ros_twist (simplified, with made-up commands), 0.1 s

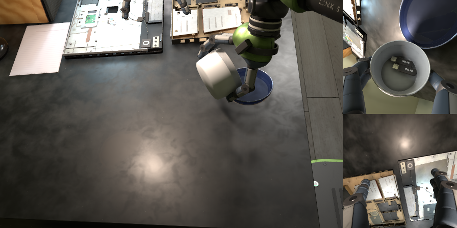R 600 -221 119, 0 0 -100, 100 0 0, 126, tips 0 -75 146, 12 74 147, -12 74 147. L 443 -32 85, 59 -12 -80, -50 71 -49, 92, tips 0 55 146, 12 -55 147, -12 -53 147. Camera 414 640 720, 14 -65 -74, -99 -10 -10

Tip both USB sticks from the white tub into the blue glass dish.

right_twist: {linear: {x: 0.000, y: 0.000, z: 0.000}, angular: {x: 0.00, y: 0.00, z: 0.00}}
right_gripper: {position: 0.126}
right_thumb: {thumb_x: 0.000, thumb_y: 0.000, thumb_z: 0.000}
right_index: {index_x: 0.000, index_y: 0.000, index_z: 0.000}
right_middle: {middle_x: 0.000, middle_y: 0.000, middle_z: 0.000}
left_twist: {linear: {x: -0.022, y: -0.018, z: -0.002}, angular: {x: 0.27, y: -0.47, z: 0.00}}
left_gripper: {position: 0.077}
left_thumb: {thumb_x: 0.000, thumb_y: 0.000, thumb_z: 0.000}
left_index: {index_x: 0.000, index_y: 0.000, index_z: 0.000}
left_middle: {middle_x: 0.000, middle_y: 0.000, middle_z: 0.000}
